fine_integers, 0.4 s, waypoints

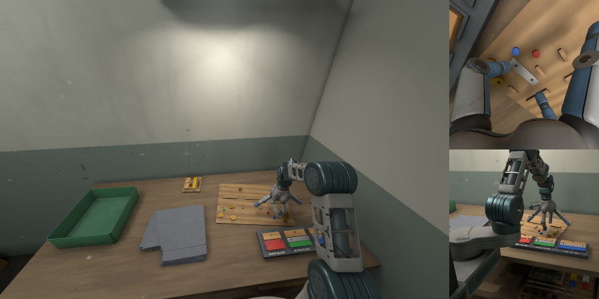R 550 -213 55, 6 -5 -100, 99 -9 6, 72, tips 0 -46 158, 124 0 138, 0 45 157, -124 0 138. Base. Camera 29 152 772, 85 -10 -52, -12 -99 0
54989,-21274,5524,22615,20719,174,7191,0,-4560,15772,12427,0,13790,0,4531,15749,-12401,0,13787,0,0,0

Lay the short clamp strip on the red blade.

55061,-21249,5020,22779,20867,142,8287,0,-5093,15761,12454,0,13749,0,5131,15725,-12393,0,13812,2,0,-4
